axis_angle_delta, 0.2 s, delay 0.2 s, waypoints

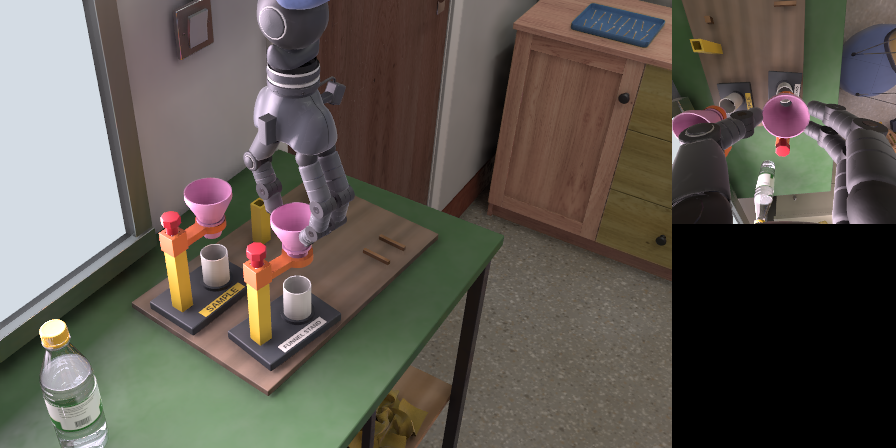R 604 -434 202, 1 2 -100, -73 68 1, 54, tips 0 -38 176, 15 39 178, -15 38 178. Base. Camera 552 358 804, 0 -79 -62, -100 -1 2

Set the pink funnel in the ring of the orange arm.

position: 0.0 0.0 -0.9; rotation: -0.50 -0.87 -0.04 0.3; gripper: 4.0; thumb: 0.0 0.1 0.0; index: 0.0 -0.1 0.0; middle: 0.0 -0.1 0.0
base: 0.0 0.1 0.0
